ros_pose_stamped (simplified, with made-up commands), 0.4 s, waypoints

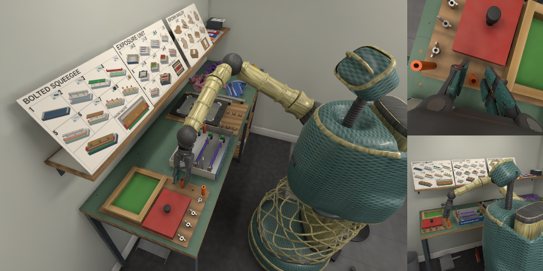R 740 132 76, 9 33 -94, 96 -27 0, 36. Camera 602 747 937, 4 -74 -68, -100 -8 2
pose: {position: {x: 0.7401, y: 0.1323, z: 0.0764}, orientation: {x: -0.784, y: -0.596, z: -0.139, w: 0.104}}
gripper: {position: 0.0359}

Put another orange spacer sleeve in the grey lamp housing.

pose: {position: {x: 0.7401, y: 0.1321, z: 0.0764}, orientation: {x: -0.783, y: -0.596, z: -0.143, w: 0.105}}
gripper: {position: 0.0000}
